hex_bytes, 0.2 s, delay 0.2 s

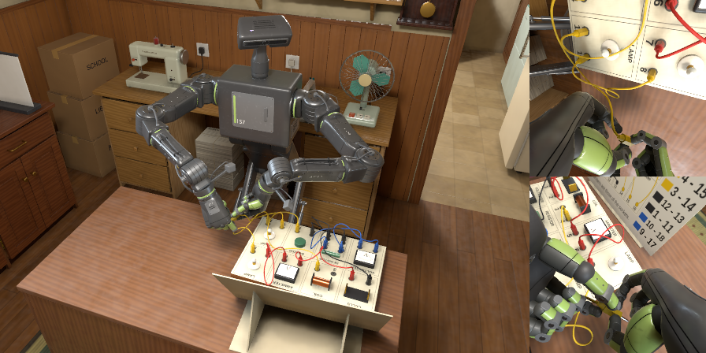R -99 918 1037, 25 84 48, 33 39 -86, 1, tips 20 35 106, 23 56 108, 6 45 63, -10 43 56, -22 42 51. L -75 894 1042, -86 47 -20, -30 -78 -55, 12, tips 15 -28 124, 15 -66 125, 6 -44 74, -10 -40 66, -22 -39 59. Base. Camera 1827, 1 58 82, 100 -1 0

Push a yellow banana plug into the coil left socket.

809800801800800800FFF800800800800800800800800800800800800800800800800800800800800800E578027E37FF802821800800800800800800800800800800800800800
